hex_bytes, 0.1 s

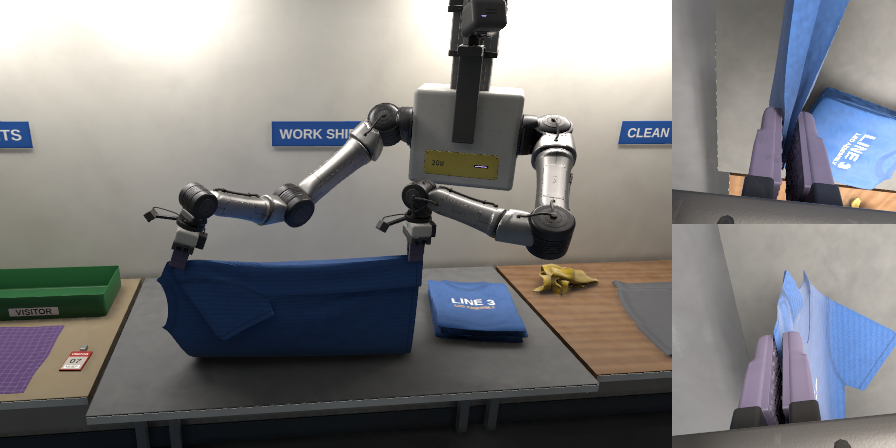R -388 595 1294, -35 94 -4, -13 0 99, 4. L 225 598 1374, 0 100 0, -12 0 99, 8. Base. Camera 944, 1 35 94, 100 -2 0

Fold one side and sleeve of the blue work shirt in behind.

8147AC762800800800F797DB7AE75E800800800E97800800800
